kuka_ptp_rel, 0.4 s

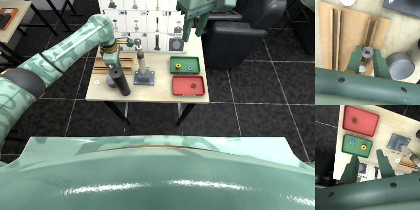R joints 95 28 -75 101 138 -132 92, 470 -105 1043, 0 0 -100, -47 88 0, 37. L joints 59 28 -60 79 92 -113 -13, 535 194 805, 0 1 -100, -100 2 0, 24. Torso joints 312. Base. Head 0 69. Camera 132 0 1321, 36 0 -93, 0 -100 0

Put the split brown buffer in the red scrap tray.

R: PTP_REL {A1 0.02, A2 0.03, A3 -0.01, A4 0.08, A5 0.01, A6 0.01, A7 0.04}
L: PTP_REL {A1 0.76, A2 0.48, A3 -0.05, A4 1.18, A5 1.44, A6 -1.32, A7 1.33}
L: GRIP(37.0)
